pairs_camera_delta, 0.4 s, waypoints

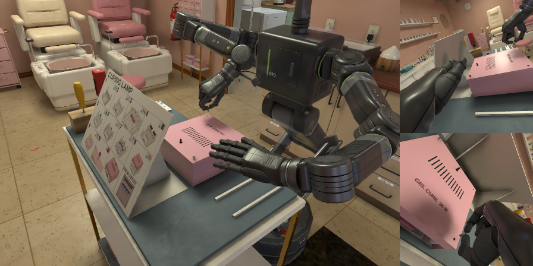R 27 -88 979, -25 69 68, -79 26 -55, 0, tips 17 35 106, 19 54 108, 7 44 64, -10 41 58, -22 41 53. L 121 98 662, -20 46 86, 79 60 -13, 30, tips 55 -104 74, 27 -144 97, 4 -154 102, -18 -145 98, -40 -122 85. Base. Camera 577, 2 -85 -53

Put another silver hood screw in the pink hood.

R: position x=+75 y=+52 z=-83 rotation rx=-0.4 ry=+0.0 rz=-0.4 thumb thumb_x=+0 thumb_y=+4 thumb_z=-2 index index_x=+1 index_y=-4 index_z=-2 middle middle_x=+0 middle_y=+0 middle_z=+0 ring ring_x=+0 ring_y=-1 ring_z=+1 little little_x=+0 little_y=+0 little_z=+0 | L: position x=+0 y=+0 z=+0 rotation rx=-0.1 ry=+0.0 rz=+0.0 thumb thumb_x=+0 thumb_y=+0 thumb_z=+0 index index_x=+0 index_y=+1 index_z=+0 middle middle_x=+0 middle_y=+0 middle_z=+0 ring ring_x=+0 ring_y=+0 ring_z=+0 little little_x=+0 little_y=+0 little_z=+0 | base forward=+0 left=+0 turn_left=+0.0
